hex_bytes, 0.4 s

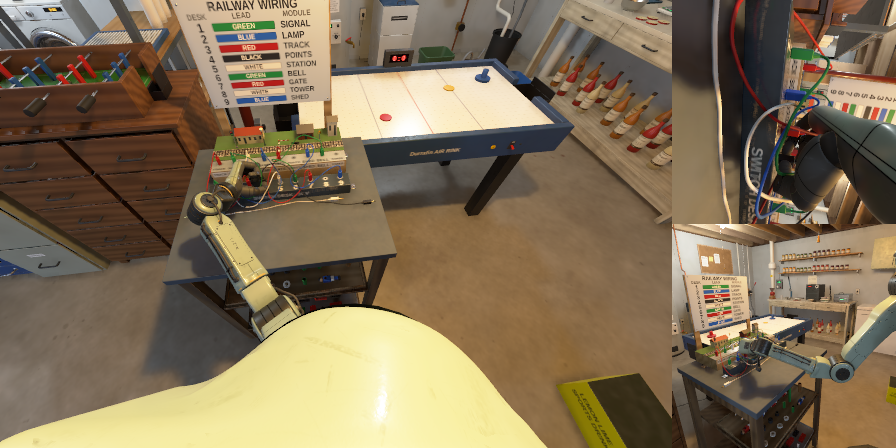R -237 615 620, 73 49 48, -47 -14 87, 0, tips 21 42 127, 25 70 130, 8 52 83, -14 50 74. Base. Camera 668, 0 81 58, 100 0 0

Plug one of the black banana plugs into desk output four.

800800800800800800E2D7FF7D37FE7E7815800800804816801808817800800800
